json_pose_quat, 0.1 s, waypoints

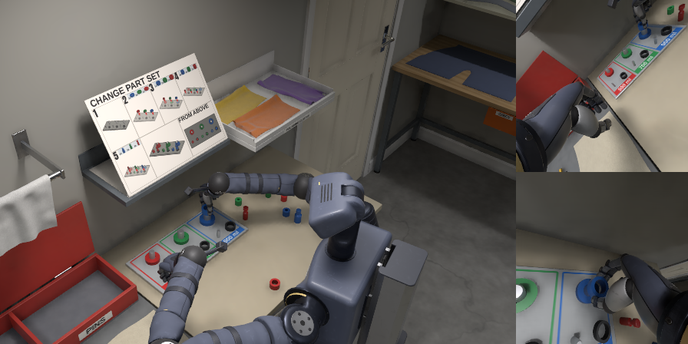R 643 -261 77, -1 0 -100, 76 -65 -1, 35, tips 14 20 124, 24 70 126, 5 70 125, -10 42 56, -22 42 51. L 460 150 189, 0 0 -100, -91 42 0, 21, tips 16 -29 124, 21 -65 125, 4 -64 125, -13 -65 122, -27 -67 109. Base. Camera -209 986 1431, 36 -70 -62, -87 -49 4
{"right": {"position": [0.643, -0.261, 0.077], "rotation": [0.002, -0.909, -0.416, 0.002], "gripper": 0.035, "thumb": [0.014, 0.020, 0.124], "index": [0.024, 0.070, 0.126], "middle": [0.005, 0.070, 0.125], "ring": [-0.010, 0.042, 0.056], "little": [-0.022, 0.042, 0.051]}, "left": {"position": [0.460, 0.150, 0.189], "rotation": [0.000, 0.537, -0.844, 0.000], "gripper": 0.021, "thumb": [0.016, -0.029, 0.124], "index": [0.021, -0.065, 0.125], "middle": [0.004, -0.064, 0.125], "ring": [-0.013, -0.065, 0.122], "little": [-0.027, -0.067, 0.109]}, "base": [0.000, 0.000, 0.000]}

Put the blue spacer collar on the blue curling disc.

{"right": {"position": [0.643, -0.261, 0.071], "rotation": [0.002, -0.912, -0.410, 0.002], "gripper": 0.021, "thumb": [0.017, 0.047, 0.117], "index": [0.023, 0.057, 0.122], "middle": [0.005, 0.059, 0.122], "ring": [-0.010, 0.043, 0.056], "little": [-0.021, 0.041, 0.051]}, "left": {"position": [0.459, 0.150, 0.189], "thumb": [0.015, -0.029, 0.124], "middle": [0.004, -0.065, 0.125], "little": [-0.028, -0.068, 0.109]}, "base": [0.000, 0.000, -0.001]}
